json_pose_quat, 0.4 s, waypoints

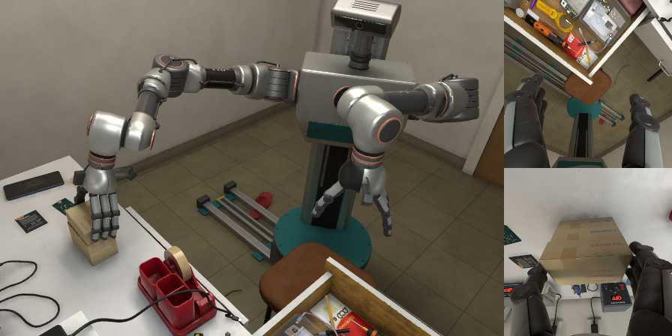R 701 -609 99, 28 -20 -94, 58 82 0, 123, tips 0 -72 145, 23 69 147, 0 69 147, -23 69 147. L 670 0 214, 0 0 -100, 0 -100 0, 126, tips 0 76 145, 23 -74 147, 0 -74 147, -23 -74 147. Base. Camera 1365 -106 804, -80 -13 -58, -20 98 5
{"right": {"position": [0.701, -0.609, 0.099], "rotation": [0.166, 0.298, 0.938, -0.053], "gripper": 0.123, "thumb": [0.000, -0.072, 0.145], "index": [0.023, 0.069, 0.147], "middle": [0.000, 0.069, 0.147], "ring": [-0.023, 0.069, 0.147]}, "left": {"position": [0.670, 0.000, 0.214], "rotation": [0.000, 1.000, 0.000, 0.000], "gripper": 0.126, "thumb": [0.000, 0.076, 0.145], "index": [0.023, -0.074, 0.147], "middle": [0.000, -0.074, 0.147], "ring": [-0.023, -0.074, 0.147]}, "base": [0.000, 0.000, 0.000]}

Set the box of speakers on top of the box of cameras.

{"right": {"position": [0.702, -0.609, 0.101], "gripper": 0.126, "thumb": [0.000, -0.076, 0.145], "index": [0.023, 0.073, 0.147], "middle": [0.000, 0.074, 0.147], "ring": [-0.023, 0.074, 0.147]}}
